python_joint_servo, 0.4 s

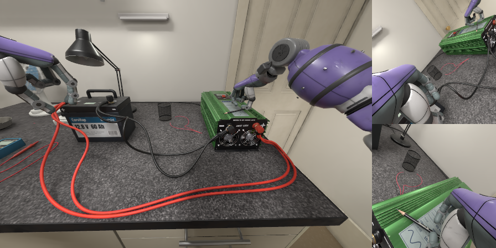R joints 125 38 -63 65 79 -79 0, 679 -218 164, 1 0 -100, 90 43 1, 10, tips 17 28 106, 18 63 108, 6 43 74, -10 41 65. L joints 144 76 -66 116 96 -83 18, 457 272 263, 20 0 -98, -89 42 -18, 24, tips 15 -28 124, 24 -66 125, 6 -67 126, -10 -40 66. Torso joints 342. Base. Head 0 29. Camera 201 0 349, 88 0 -48, 0 -100 0
right.servo_j([2.182, 0.657, -1.093, 1.139, 1.381, -1.386, -0.005])
right.gripper.move(0.010)
right.move_thumb(0.017, 0.028, 0.106)
right.move_index(0.018, 0.063, 0.108)
right.move_middle(0.006, 0.043, 0.074)
right.move_ring(-0.010, 0.041, 0.065)
left.servo_j([2.519, 1.325, -1.160, 2.032, 1.683, -1.456, 0.322])
left.gripper.move(0.024)
left.move_thumb(0.015, -0.028, 0.124)
left.move_index(0.024, -0.066, 0.125)
left.move_middle(0.006, -0.067, 0.126)
left.move_ring(-0.010, -0.040, 0.066)
torso.move(0.342)
base.move(0.000, 0.000, 0.000)
head.move(0.000, 0.498)

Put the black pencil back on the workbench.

right.servo_j([2.170, 0.662, -1.093, 1.158, 1.377, -1.378, 0.007])
right.gripper.move(0.008)
right.move_thumb(0.017, 0.030, 0.106)
right.move_index(0.018, 0.064, 0.108)
right.move_middle(0.006, 0.043, 0.075)
right.move_ring(-0.010, 0.041, 0.067)
left.move_thumb(0.016, -0.028, 0.124)
left.move_middle(0.007, -0.067, 0.125)
left.move_ring(-0.010, -0.040, 0.065)
